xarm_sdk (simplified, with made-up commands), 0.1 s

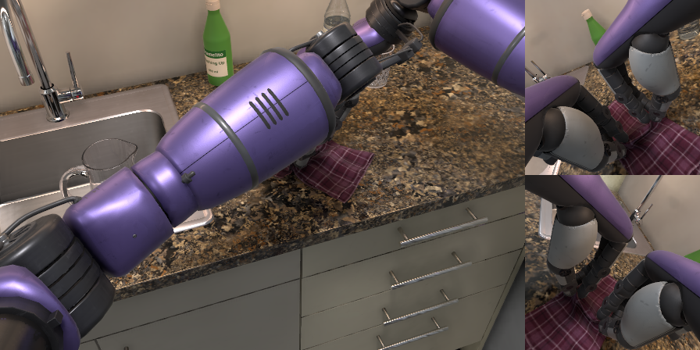R 942 -73 50, -8 7 -99, 51 86 2, 0, tips 28 70 217, 42 89 220, 11 92 218, -18 75 98, -39 74 89. L 873 -1 51, 7 -9 -99, -89 -46 -2, 0, tips 27 -72 218, 43 -92 221, 11 -96 218, -18 -75 98, -39 -74 89. Camera 113 202 713, 73 -13 -67, -21 -98 -4
right.set_servo_cartesian([941.9, -72.8, 49.9, 179.0, -6.0, 149.6])
right.set_gripper_position(0)
right.move_thumb(27.6, 69.8, 217.1)
right.move_index(41.9, 88.6, 219.7)
right.move_middle(11.0, 91.6, 218.1)
right.move_ring(-17.7, 74.9, 97.9)
right.move_little(-38.6, 73.6, 88.8)
left.set_servo_cartesian([873.0, -0.6, 50.9, -179.0, -6.4, -62.5])
left.set_gripper_position(0)
left.move_thumb(27.1, -71.5, 217.6)
left.move_index(42.9, -91.9, 221.1)
left.move_middle(11.1, -95.5, 218.1)
left.move_ring(-17.9, -74.7, 98.1)
left.move_little(-38.6, -73.6, 89.4)

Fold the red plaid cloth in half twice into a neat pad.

right.set_servo_cartesian([943.3, -74.0, 50.0, 179.0, -5.9, 149.6])
right.move_thumb(26.6, 66.8, 216.1)
right.move_index(41.9, 96.6, 219.7)
right.move_middle(11.0, 100.6, 218.1)
right.move_ring(-17.8, 74.9, 103.9)
right.move_little(-38.6, 73.6, 93.8)
left.set_servo_cartesian([872.8, 0.2, 49.9, -179.1, -6.2, -62.4])
left.move_thumb(27.1, -68.5, 216.6)
left.move_index(42.9, -100.9, 222.1)
left.move_middle(11.1, -102.5, 218.1)
left.move_ring(-17.9, -72.7, 105.1)
left.move_little(-36.6, -70.6, 94.4)
